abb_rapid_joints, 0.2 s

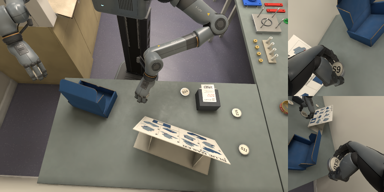R joints 30 71 -15 125 81 -71 -14, 548 -223 380, 19 -12 -97, 52 85 0, 49, tips 16 15 124, 26 79 124, 6 81 125, -15 73 121. L joints 5 68 -38 135 31 -63 43, 436 214 156, -13 8 -99, -94 31 15, 49, tips 16 -10 123, 26 -75 125, 6 -76 125, -15 -69 121. Torso joints 733. Base. Camera 826 331 1020, -40 -12 -91, -26 97 -1
T_ROB_R: MoveAbsJ [29.7,71.1,-14.6,124.6,81.0,-71.3,-13.6], vmax, fine, tool0;
T_ROB_R: g_MoveTo 48.7;
T_ROB_R: Set_thumb [15.9,14.6,123.5];
T_ROB_R: Set_index [26.5,79.1,124.4];
T_ROB_R: Set_middle [5.6,80.5,125.0];
T_ROB_R: Set_ring [-14.9,73.3,121.1];
T_ROB_L: MoveAbsJ [4.8,68.4,-37.6,134.6,31.4,-63.3,43.0], vmax, fine, tool0;
T_ROB_L: g_MoveTo 48.9;
T_ROB_L: Set_thumb [16.2,-10.2,123.5];
T_ROB_L: Set_index [26.1,-74.7,124.6];
T_ROB_L: Set_middle [5.6,-76.5,125.1];
T_ROB_L: Set_ring [-14.5,-69.0,121.2];
Set_torso [732.8];
Set_base [0.0,0.0,0.0];

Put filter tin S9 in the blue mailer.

T_ROB_R: MoveAbsJ [29.6,71.2,-14.5,124.5,81.1,-71.2,-13.8], vmax, fine, tool0;
T_ROB_R: g_MoveTo 34.3;
T_ROB_R: Set_thumb [18.1,27.6,122.3];
T_ROB_R: Set_index [25.6,70.7,123.4];
T_ROB_R: Set_middle [5.6,76.1,124.4];
T_ROB_R: Set_ring [-15.2,73.2,121.1];
T_ROB_L: MoveAbsJ [3.4,60.3,-41.7,132.0,16.8,-62.1,49.3], vmax, fine, tool0;
T_ROB_L: g_MoveTo 34.3;
T_ROB_L: Set_thumb [17.2,-24.1,122.4];
T_ROB_L: Set_index [25.1,-67.1,123.4];
T_ROB_L: Set_middle [5.6,-71.3,124.2];
T_ROB_L: Set_ring [-14.8,-69.5,121.3];
